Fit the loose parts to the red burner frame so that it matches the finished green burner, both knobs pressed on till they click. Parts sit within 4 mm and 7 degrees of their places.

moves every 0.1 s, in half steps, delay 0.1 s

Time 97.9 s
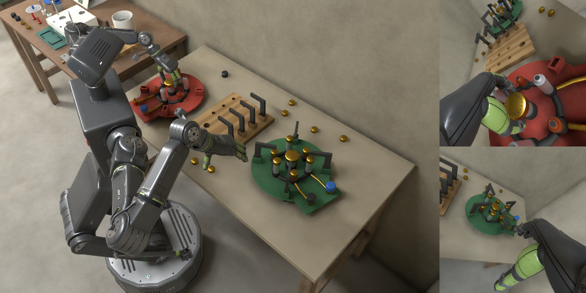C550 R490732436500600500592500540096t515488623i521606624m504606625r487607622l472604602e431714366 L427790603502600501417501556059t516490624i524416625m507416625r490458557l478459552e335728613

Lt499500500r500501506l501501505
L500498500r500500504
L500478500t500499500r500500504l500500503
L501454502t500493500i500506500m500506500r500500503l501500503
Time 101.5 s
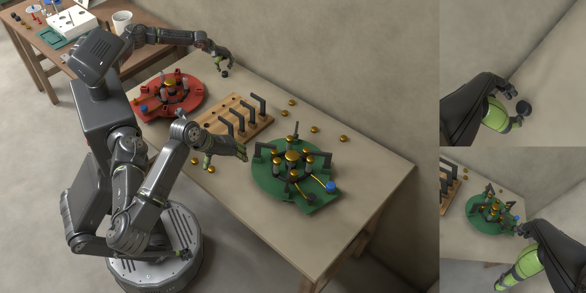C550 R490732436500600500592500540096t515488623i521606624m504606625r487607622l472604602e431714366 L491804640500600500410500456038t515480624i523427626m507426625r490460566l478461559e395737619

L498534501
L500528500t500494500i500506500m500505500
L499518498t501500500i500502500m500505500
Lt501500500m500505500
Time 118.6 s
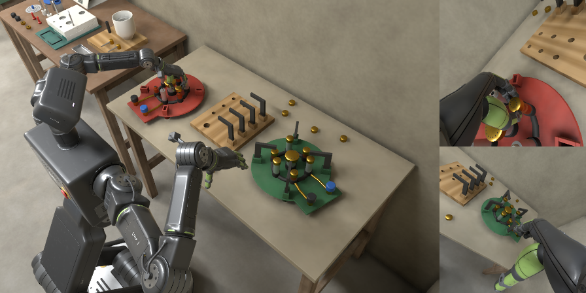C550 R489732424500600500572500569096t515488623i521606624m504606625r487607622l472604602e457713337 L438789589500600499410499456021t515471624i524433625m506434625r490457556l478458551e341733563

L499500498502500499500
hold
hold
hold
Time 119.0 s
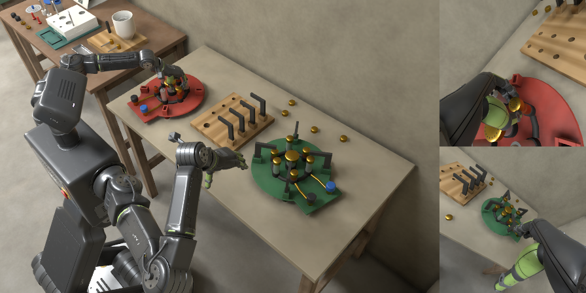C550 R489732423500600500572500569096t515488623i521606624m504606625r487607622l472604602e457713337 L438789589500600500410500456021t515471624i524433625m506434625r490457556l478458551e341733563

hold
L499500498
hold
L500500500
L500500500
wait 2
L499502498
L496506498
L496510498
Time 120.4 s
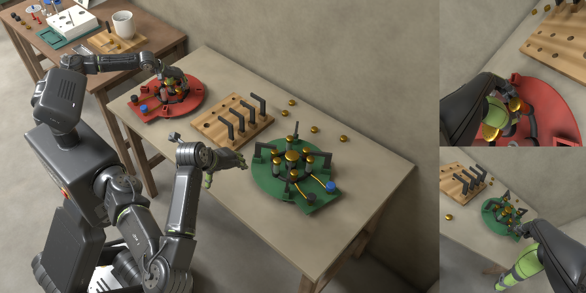C550 R489732423500600500572500569096t515488623i521606624m504606625r487607622l472604602e457713337 L437791588500600500410500456021t515471624i524433625m506434625r490457556l478458551e341734563

L500514500
L500514500
L500512500
L499510498
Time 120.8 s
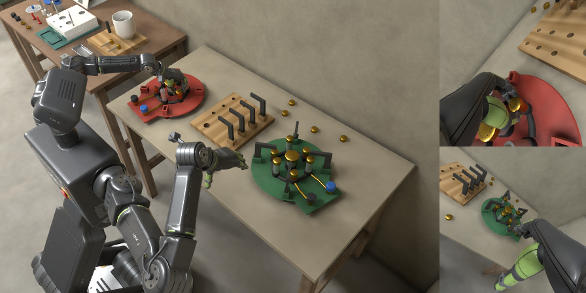C550 R489732423500600500572500569096t515488623i521606624m504606625r487607622l472604602e457713337 L438794588500600500410500456021t515471624i524433625m506434625r490457556l478458551e341735563

hold
hold
L498504501t502483495i499509497m500507498
L497500500t501494498i500503499m500502499
L499500498t500501500i500499500m500499500
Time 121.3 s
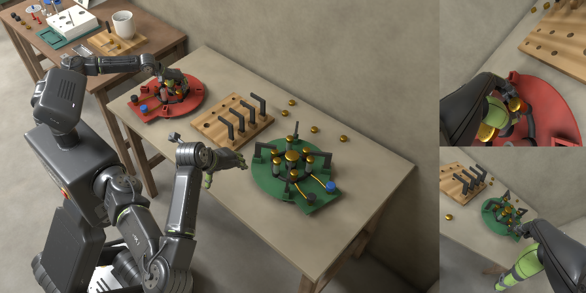C550 R489732423500600500572500569096t515488623i521606624m504606625r487607622l472604602e457713337 L437794589500600500410500456022t515471624i524433625m506434625r490457556l478458551e341735563

Lt500503500i499497500m500497500
Lt500504500i499495500m500495500
Lt500507500i500494500m500493500r500502504l501502503
Lt500505500i500497500m500497500r500501503l500501503
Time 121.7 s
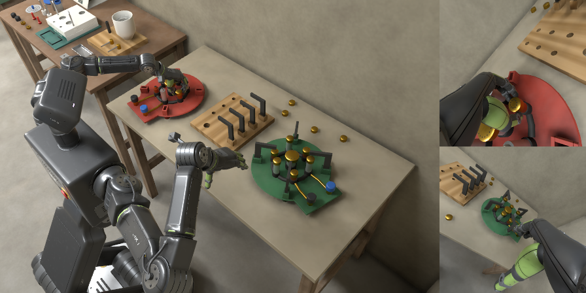C550 R489732423500600500572500569096t515488623i521606624m504606625r487607622l472604602e457713337 L437793588500600500410500456030t515475624i523429625m506430625r490457556l478458551e341735563

Lr500502507l501502506
L500496500i500501500m500501501r500501504l500501503
L500472500r500500504l501502503
L500444500r500500502l501501503
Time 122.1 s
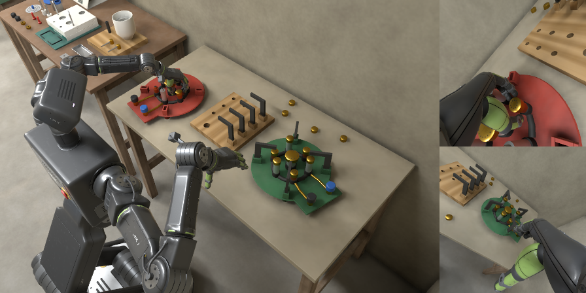C550 R489732423500600500572500569096t515488623i521606624m504606625r487607622l472604602e457713337 L438792588500600500410500456036t515479624i524427625m506428625r490459562l478460556e341735563

L497420500r500500502
L497410500r500500502e497460502
L499422498r500500502e500464500
L499446498r500501501l500500501e503478500
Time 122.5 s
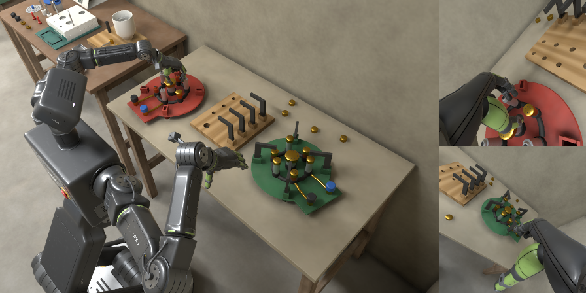C550 R489732423500600500572500569096t515488623i521606624m504606625r487607622l472604602e457713337 L438775589501600500410501456036t515479624i524428625m506428626r490459565l479461559e340729563

L499474498e503490500
Le503496500
hold
hold
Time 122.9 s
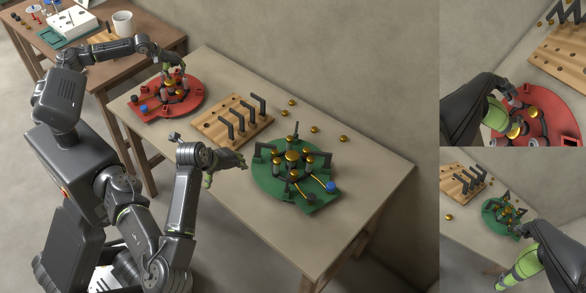C550 R489732423500600500572500569096t515488623i521606624m504606625r487607622l472604602e457712337 L437770588500600500410500456036t515479624i524428625m506428626r490460566l479461560e340726563

hold
B505496494
B513490483
B522482471
B530474461
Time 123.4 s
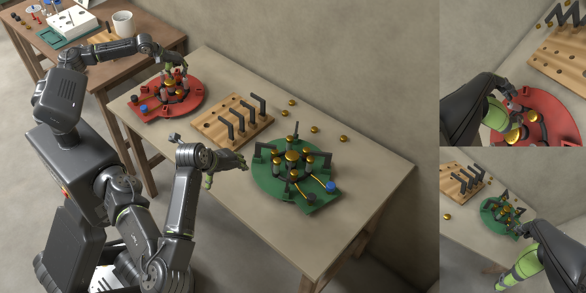C550 R491732421501600500574499567096t515488623i521606624m504606625r487607622l472604602e457712335 L443769587501600500409501458036t515479624i524428625m506428626r490460566l479461560e346726564

B538467452
B543462444
B546459438
B548457435
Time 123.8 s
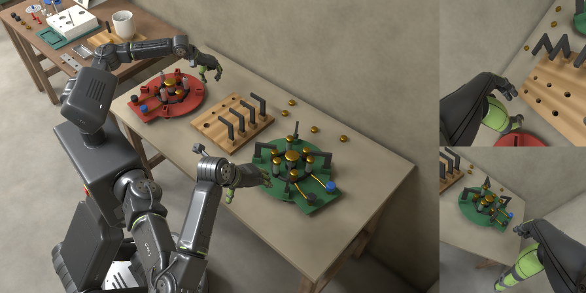C550 R508732405500600500583500556096t515488623i521606624m504606625r487607622l472604602e463712325 L484770576500600500404500471036t515479624i524428625m506428626r490460566l479461560e384726567

B549456434
B548457435
B546459439
B541463445
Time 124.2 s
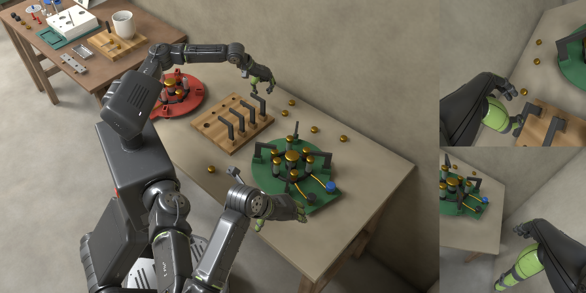C550 R528732379500600500592500539096t515488623i521606624m504606625r487607622l472604602e467712309 L537770552500600500400500490036t515479624i524428625m506428626r490460566l479461560e437726562

B535469453
B528476462
B521483473
B512491485
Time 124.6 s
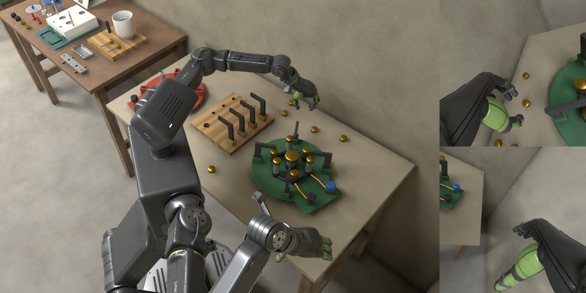C550 R539733357500600500597500526096t515488623i521606624m504606625r487607622l472604602e468712297 L573770526500600500400500505036t515479624i524428625m506428626r490460566l479461560e476726552

hold
hold
hold
hold
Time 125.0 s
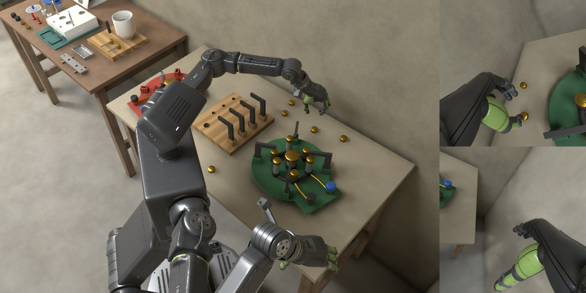C550 R540732354500600500597500523096t515488623i521606624m504606625r487607622l472604602e468712295 L579770522500600500400500507036t515479624i524428625m506428626r490460566l479461560e482726550

hold
hold
hold
L495492513500490500500t500499500i500501500
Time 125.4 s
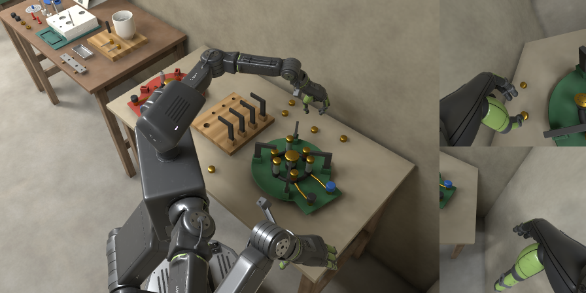C550 R540732354500600500597500523096t515488623i521606624m504606625r487607622l472604602e468712295 L579770522500600500400500508036t515479624i524428625m506428626r490460566l479461560e482726550

L495484531500476500500
L491492553500460500500
L488510570500446500500
L483526580500438500500
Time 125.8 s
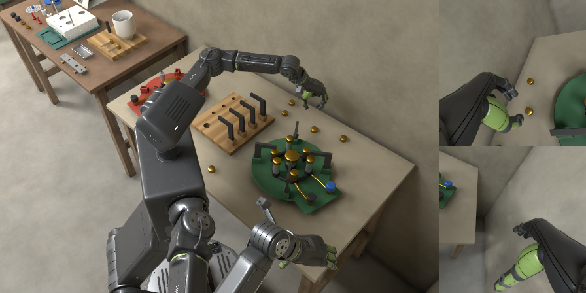C550 R540732354500600500597500523096t515488623i521606624m504606625r487607622l472604602e468712295 L578768528500600500400500491035t515478624i524428625m506428626r490460566l479461560e481725550

L484534585500434500500
L487542585500434500500
L487546585500434500500e508506497
L486550584500434500500
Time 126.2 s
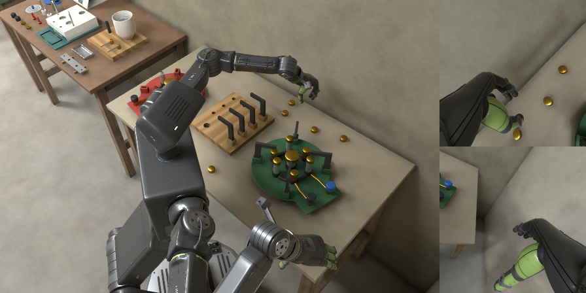C550 R540732354500600500597500523096t515488623i521606624m504606625r487607622l472604602e468712295 L575774546500600500416500446034t515478624i524429625m506428626r490460566l479461560e479727551

L486548584502434499500
L484558585500432500500
L486562584500434500500
L485566576500440500500
